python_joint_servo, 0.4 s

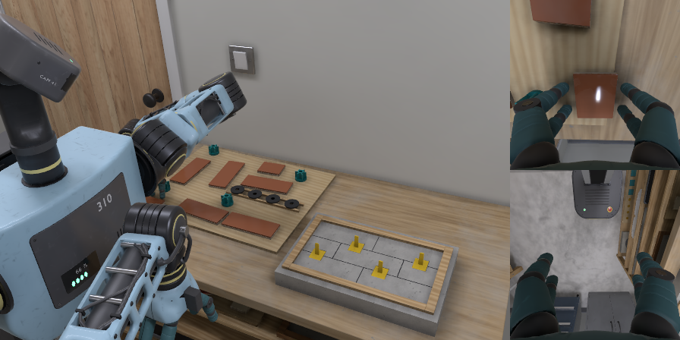R joints 91 24 -80 128 98 -98 15, 284 -21 212, 0 0 -100, 0 100 0, 112, tips 19 -66 131, 19 66 131, -19 66 131, -19 -66 131. L joints 146 86 60 107 -85 -65 -105, -218 467 26, -1 0 -100, 2 -100 0, 70, tips 19 43 131, 19 -43 131, -19 -43 131, -19 43 131. Torso joints 747. Base. Camera 676 -406 832, -44 73 -52, 88 47 -7
right.servo_j([1.594, 0.411, -1.390, 2.227, 1.705, -1.708, 0.256])
right.gripper.move(0.112)
right.move_thumb(0.019, -0.066, 0.131)
right.move_index(0.019, 0.066, 0.131)
right.move_middle(-0.019, 0.066, 0.131)
right.move_ring(-0.019, -0.066, 0.131)
left.servo_j([2.545, 1.507, 1.041, 1.870, -1.481, -1.129, -1.824])
left.gripper.move(0.070)
left.move_thumb(0.019, 0.043, 0.131)
left.move_index(0.019, -0.043, 0.131)
left.move_middle(-0.019, -0.043, 0.131)
left.move_ring(-0.019, 0.043, 0.131)
torso.move(0.747)
base.move(0.000, 0.000, 0.000)

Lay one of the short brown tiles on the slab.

left.servo_j([2.545, 1.507, 1.041, 1.870, -1.480, -1.128, -1.825])
left.gripper.move(0.037)
left.move_thumb(0.019, 0.020, 0.128)
left.move_index(0.019, -0.012, 0.126)
left.move_middle(-0.019, -0.013, 0.126)
left.move_ring(-0.019, 0.013, 0.126)
